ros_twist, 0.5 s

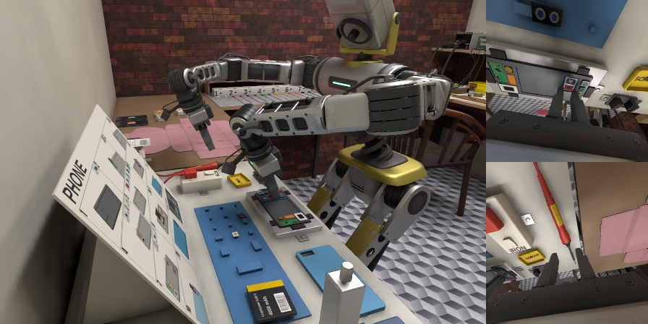R 465 -157 87, -34 4 -94, -11 -99 0, 33. L 385 110 35, -38 -3 -92, -9 -99 7, 15. Base. Camera 743 719 409, -38 -84 -39, -91 41 0

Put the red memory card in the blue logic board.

right_twist: {linear: {x: 0.000, y: 0.000, z: 0.000}, angular: {x: 0.00, y: 0.00, z: 0.00}}
right_gripper: {position: 0.033}
left_twist: {linear: {x: -0.003, y: -0.001, z: -0.002}, angular: {x: 0.00, y: -0.01, z: 0.00}}
left_gripper: {position: 0.019}
cmd_vel: {linear: {x: 0.000, y: 0.000}, angular: {z: 0.000}}
